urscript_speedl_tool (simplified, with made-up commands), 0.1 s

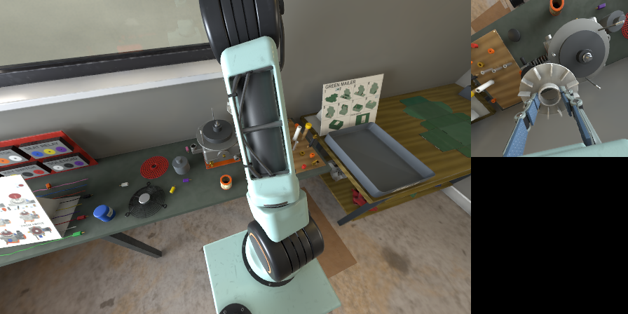R 31 454 661, -2 98 18, -99 1 -12, 50. Base. Camera 1540, 0 79 61, 100 0 0

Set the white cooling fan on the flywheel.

speedl(in_tool([0.082, 0.227, -0.066, 0.02, 0.00, 0.11]), a=5)
rq_move(180)
set_base([0.000, 0.000, 0.00])
